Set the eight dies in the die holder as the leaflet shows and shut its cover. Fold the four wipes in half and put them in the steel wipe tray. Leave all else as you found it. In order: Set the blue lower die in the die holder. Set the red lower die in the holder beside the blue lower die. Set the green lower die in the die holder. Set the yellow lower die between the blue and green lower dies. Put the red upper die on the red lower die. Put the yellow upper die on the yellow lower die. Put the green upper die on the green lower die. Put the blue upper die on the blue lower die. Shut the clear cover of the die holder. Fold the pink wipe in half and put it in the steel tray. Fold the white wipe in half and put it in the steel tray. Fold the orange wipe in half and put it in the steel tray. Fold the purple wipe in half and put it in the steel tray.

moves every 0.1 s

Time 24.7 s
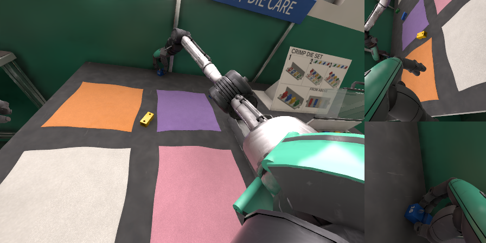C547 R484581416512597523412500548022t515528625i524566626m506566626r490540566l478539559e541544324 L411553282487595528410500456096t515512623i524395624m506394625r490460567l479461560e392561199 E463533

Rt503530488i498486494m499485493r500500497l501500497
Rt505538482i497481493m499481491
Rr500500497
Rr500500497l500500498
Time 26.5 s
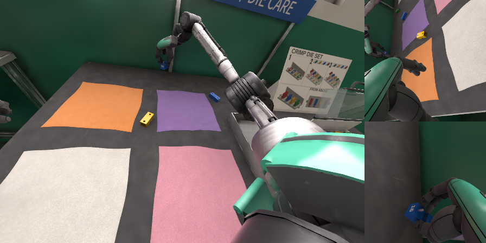C547 R488567407510596525408500538018t516532624i523565625m506564625r490542556l478542551e556543323 L411554282487595528410501456096t515512623i524395624m506394625r490460567l479461560e392561198 E463533

R521495464499487500500
R520494464499486500500
R520494464499486500500
R521494464499486500500
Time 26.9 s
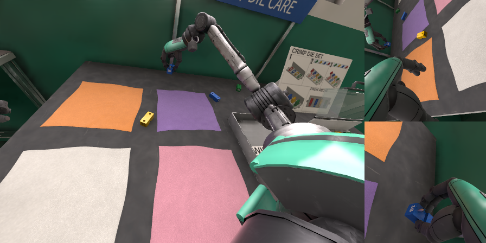C547 R498564391504596526401500517018t516532624i523565625m506564625r490542556l478542551e573545319 L411553282487595528410501456096t515512623i524395624m506394625r490460567l479461560e392561198 E463533

R521494464499487500500
R521494464499487500500
R520494464499486500500
R520494465499486500500e531484482
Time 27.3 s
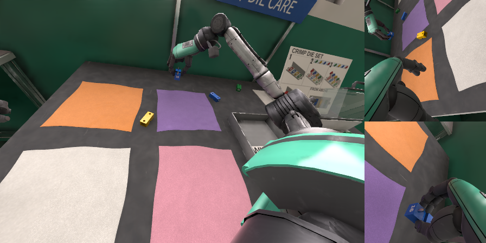C547 R506562376499596527400500498018t516532624i523565625m506564625r490542556l478542551e587543312 L411553282487595528410501456096t515512623i524395624m506394625r490460567l479461560e392561198 E463533

R520495465499486500500e530481480
R521494465500487500500
R521495464500487500500
R520495466499487500500
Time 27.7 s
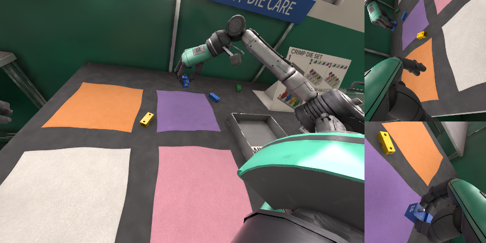C547 R513561363495596527402500481018t516532624i523565625m506564625r490542556l478542551e600534303 L410554282487595528410501456096t515512623i524395624m506394625r490460567l479461560e392561198 E463533

R516495472499489500500
R512496480499492500500
R506497489499495500500
hold
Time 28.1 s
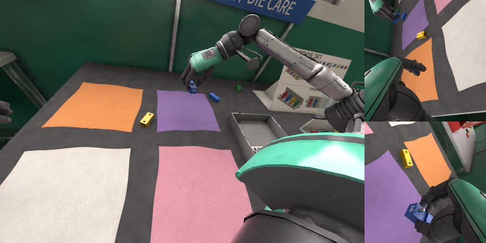C547 R519560353492596525405500468018t516532624i523565625m506564625r490542556l478542551e605527296 L410554282487595528410501456096t515512623i524395624m506394625r490460567l479461560e392561198 E463533

R500499499
hold
L502500500t500497501i500506501m500503500
L510501505500503500500t500492501i500511501m500508500
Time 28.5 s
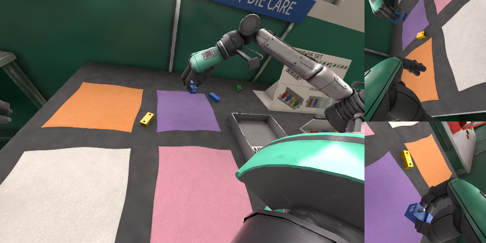C547 R519559352491597524406500467018t516532624i523565625m506564625r490542556l478542551e605527296 L411554282487595528410500456096t515512623i524396625m506394625r490460567l479461560e392561198 E463533

L519504510500507500500t500488501i500514501m500512500
L529506516499510500500t500489501i500512500m500512500
L535507519499512500500t500488500i500511500m500512500
Rt503535483i497480492r500501500 L538507521499513500500t500488500i500511500m500512500
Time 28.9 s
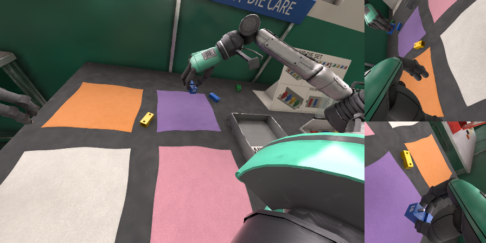C547 R519560352491597524406500467018t516532624i523565625m506564625r490542556l478542551e605527296 L422556288491596528405500468073t515498625i524412626m506408625r490460567l479461560e395562207 E463533

L539507520500513500500t500489500i500505500m500512500
L539507521500513500500t500496500i500505500m500505500
L539507521500513500500t500497500m500504500
L539508521499513500500t500497500
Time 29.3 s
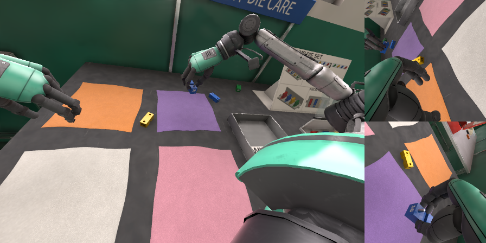C547 R519560352491597524406500467018t515532624i523565625m506564625r490543556l478542551e605527296 L438560297496596528401499487055t515489625i524420626m506418625r490460567l479461560e401563220 E463533

L539508521499513500500
L538508521500513499500t500494499i500504499m500504499r500500499l500500499
L538507520500513499500t500499500i500501500m501501500
L539507520500513500500i500499500e514485525
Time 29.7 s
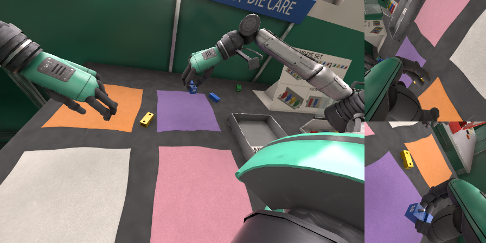C547 R519560352491597524406500467018t515532624i523565625m506564625r490543556l478542551e605527296 L455563306502596527400500506047t515484624i524423625m506422625r490460566l479461559e410561232 E463533

L539507521500513500500e510476523
L538508521500512500500i500499500m500499500l500500501e517480524
L538509521500512500500e527487525
L535514520500510500500e529494523
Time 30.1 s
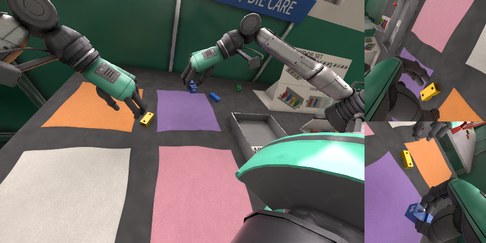C547 R520559352491597524406500467018t515532624i523565625m506564625r490543556l478542551e606527296 L471567315506597525403499525050t515486625i524421625m507421625r490460566l479461560e418553243 E463533

L530519519500507499500e524494517
R500499500 L522520516e514494511
L513516511501501500500e506493506
L506510505e501497502
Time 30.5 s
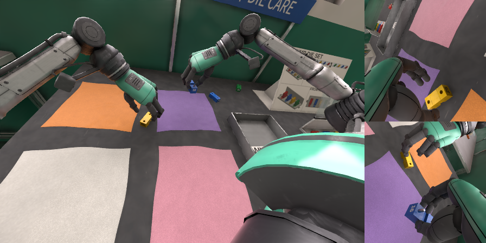C547 R520559352491597524406500467018t515532624i523565625m506564625r490543556l478542551e605527296 L481575322508597524405500531051t515486625i524421625m507420625r490460566l479461560e425550249 E463533

hold
hold
hold
hold
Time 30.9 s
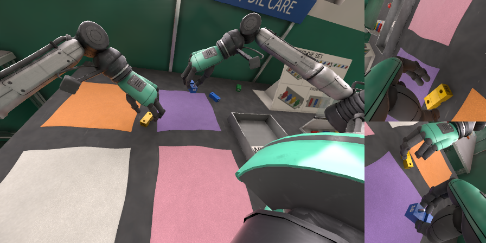C547 R520559352491597524406500467018t515532624i523565625m506564625r490543556l478542551e605527296 L482575323508597525405500531051t515486625i524421625m507420625r490460566l479461560e425550249 E463533

L500503499
L499507499e497499498
L499510499e496498498
L499510500e496499498
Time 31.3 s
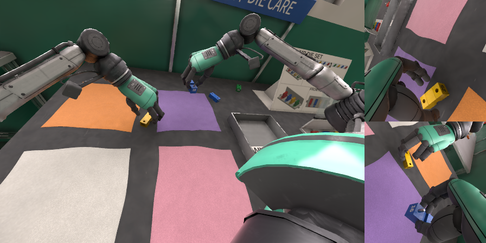C547 R520559352491597524406500467018t515532624i523565625m506564625r490543556l478542551e605527296 L481579323508597525405500531051t515486625i524421625m507420625r490460566l479461560e424550248 E463533

L500510499e498502499
Rt502535484 L499507500
L500503499
L500501499
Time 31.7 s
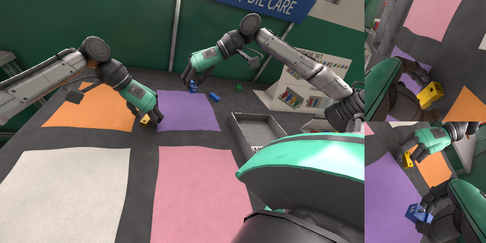C547 R520559352491597524406500467018t514532624i522564625m506564625r490543556l478542551e605527296 L481581323508597525405500531051t515486625i524421625m507420625r490460566l479461560e423550248 E463533

hold
hold
Lt500495500i500505500m500505500
hold
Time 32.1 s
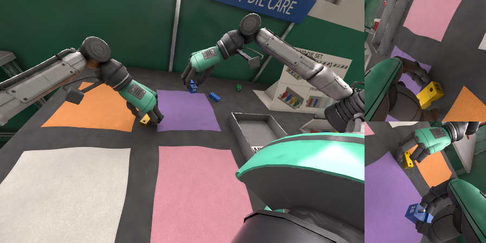C547 R520559352491597524406500467018t514532624i522564625m506564625r490543556l478542551e605527296 L481581323508597525405500531046t515484625i524423625m507423625r490460566l479461560e423551248 E463533

Lt500495500i500505500m500505500
Lt500495500i500505500m500505500
Lt500496500i500505500m500505500
Lt500496500i500505500m500505500
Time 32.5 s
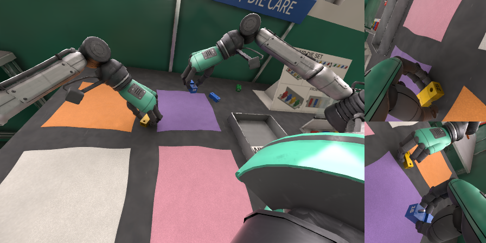C547 R520559352491597524406500467018t514532624i522564625m506564625r490543556l478542551e605527296 L481581323508597525405500531034t515479625i524429625m506429625r490460566l479461560e423550248 E463533

Lt500495500i500505500m500505500
Lt500495500i500505500m500505500
Lt500495500i500505500m500505500
Rt504535483 Lt500495500i500505500m500505500
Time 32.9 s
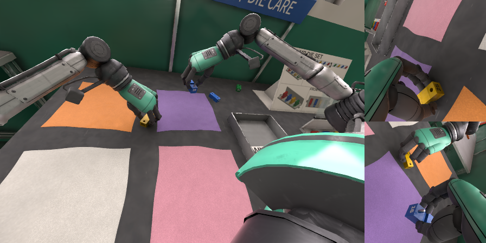C547 R520559352491597524406500467018t514532624i522564625m506564625r490543556l478542551e605527296 L481581323508597525405500531025t515474625i524434626m506434625r490460566l479461560e423550248 E463533

Lt500495500i500503500m500505500
Lt500497500i500500499m500499500
Lt501486496i499508498m499506497r500500499l500500499
Lt502472489i498515495m499513494r500500497l500500497
Lt504462482i497521493m499519491l501500497
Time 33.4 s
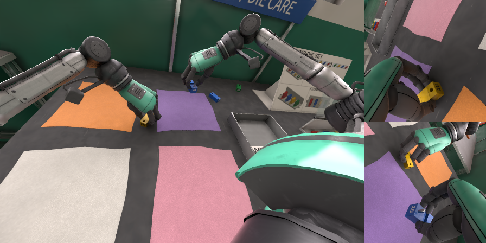C547 R520559352491597524406500467018t514532624i522564625m506564625r490543556l478542551e605527296 L481581323508597525405500531019t515469624i524436625m506436625r490460564l479461558e423550248 E463533

Lt504464483i497520492m499519491r500500497
Lt504464483i496521492m499520491r500500497l501499497
hold
Lr500500497
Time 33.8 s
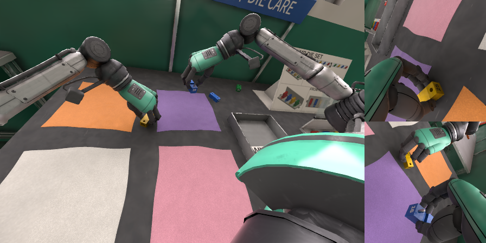C547 R520559352491597524406500467018t514532624i522564625m506564625r490543556l478542551e605527296 L481581323508597525405500531018t515469624i523437625m507437625r491460561l479460555e423551248 E463533

Lr500500497l500500498
hold
Lt504463482r499499498l500500498
hold
Rt505535483
Lr500499499l500499499
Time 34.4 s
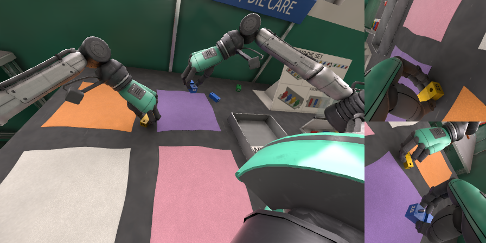C547 R520559352491597524406500467018t514532624i522564625m506564625r490543556l478542551e605527296 L481581323508597525405500531018t515469624i523437625m507437625r490459558l479460552e423551248 E463533

hold
hold
R500499498 L500487500r500499499l500499499
R500500497 L500476499
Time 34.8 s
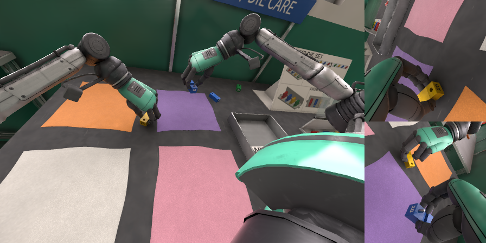C547 R520559352491597524406500467018t515532624i522564625m506564625r490543556l478542551e606526296 L481578323508597525405500531018t515469624i523436625m507437625r490458556l478458551e423550248 E463533

R501500496 L497468497
R501500495 L492468492500499500500r499498499
R501499495 L482476485500495500500
R500499495 L473488478500492500500e469502478
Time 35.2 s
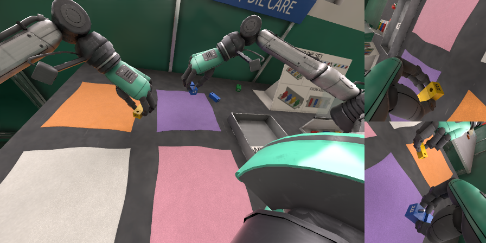C547 R520560350491597524406500467018t515532624i522564625m506564625r490543556l478542551e606525294 L477568319507597525404500528018t515469624i523436625m507437625r490457556l478458551e419546246 E463533

R500500494 L467495474500491500500e465506472
R500500494 L465497473500491500500e466507469
R501500495 L466498472499491500500e469508467
R501499496 L466498472499491500500e472506466
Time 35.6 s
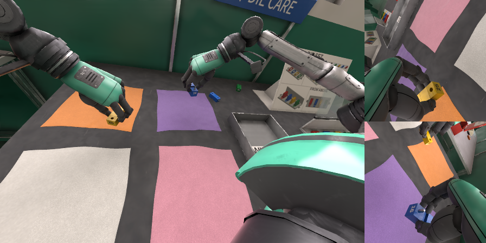C547 R520560348491597524406500467018t515532624i522564625m506564625r490543556l478542551e607523293 L462566307503596526401500513018t515469624i523436625m507437625r489457556l478458551e405549233 E463533

R501500496 L466498472499491500500e474505464
R501500495 L465498472500490500500e477504462
R500500495 L465498472500490500500e479503461
R500499495 L465498472499491500500e482501461
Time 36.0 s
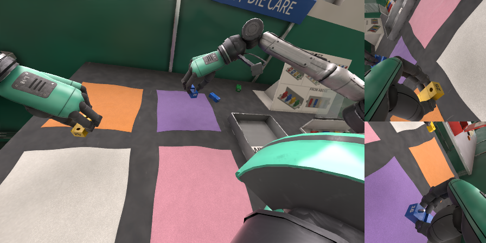C547 R520561347491597524406500467018t515532624i522564625m506564625r490543556l478542551e608522292 L447566295499596527400500499018t515469624i523436625m507437625r489457556l478458551e395551217 E463533

R501501495 L465499473499491500500e484501461
R501500495 L465497473500491500500e486498460
R501500495 L466499472499491500500e488498459
R501499495 L465498472499491500500e491496459
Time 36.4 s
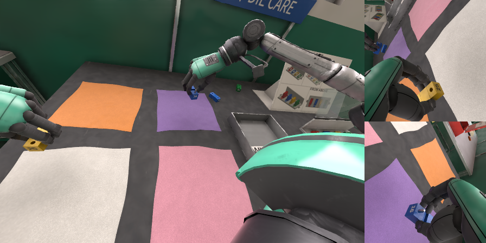C547 R521561345491597524406500467018t515532624i522564625m506564625r490543556l478542551e609521290 L432566283496597526401500486018t515469624i523436625m507437625r489457556l478458551e389550200 E463533

R501500495 L465498472499491500500e494495458
R501500495 L465497473500491500500e496493458
R501500495 L466498473500491500500e498491459
R501501495 L466499473499491500500
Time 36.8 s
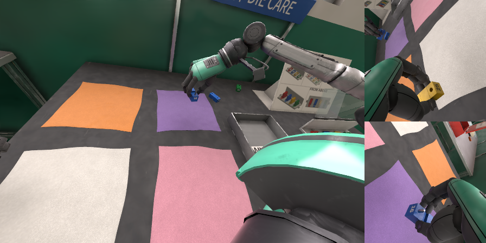C547 R521562343491597524406500467018t515532624i522564625m506564625r490543556l478542551e610519288 L417565272493596525404500473018t515469624i523436625m507437625r489457556l478458551e387548182 E463533

R501500495 L466498472499491500500
R501500495 L465498472500491500500t503464483
R500499495 L465498472500491500500
R500500496 L465498472500491500500
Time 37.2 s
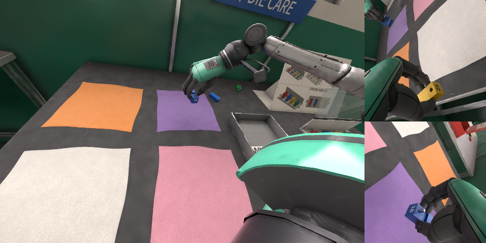C547 R521562341491597524406500467018t515532624i522564625m506564625r490543556l478542551e610518287 L402565260490597524408501460018t515469624i523437625m507437625r489457556l478458551e389542165 E463533

R501500496 L466498473499491501500
R501500495 L467498474499491501500
R501500496 L473498478500492500500
R501500497 L480498484500494500500
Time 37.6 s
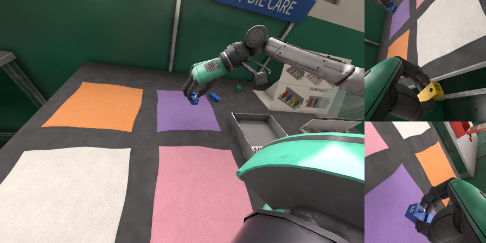C547 R521563340491597524406500467018t515532624i522564625m506564625r490543556l478542551e611517286 L389564250487596523414500449018t515469624i523437625m507437625r489457556l478458551e393535153 E463533

L490499491
L497499497
hold
hold
